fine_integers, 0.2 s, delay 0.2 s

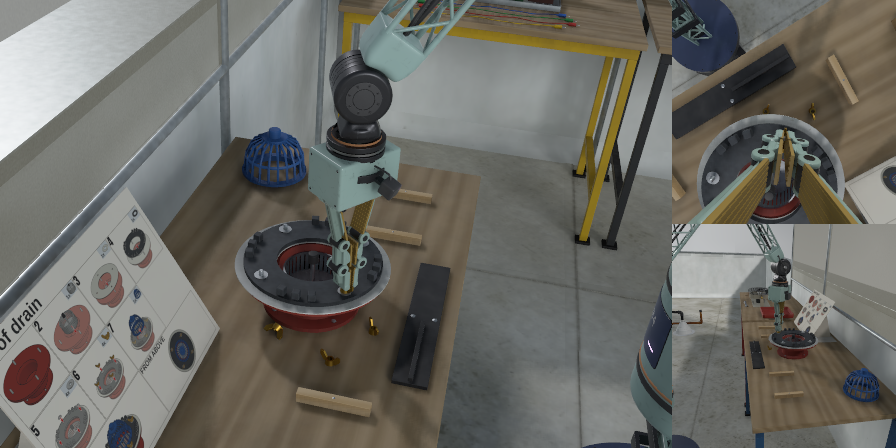R 703 227 132, 0 0 -100, 62 79 0, 3. Base. Camera 517 1267 931, 16 -82 -55, -97 -23 5
70332,22662,13247,10289,29683,-37,279,0,0,0

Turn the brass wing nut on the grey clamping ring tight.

70339,22750,13244,19535,24583,30,0,-20,1,2
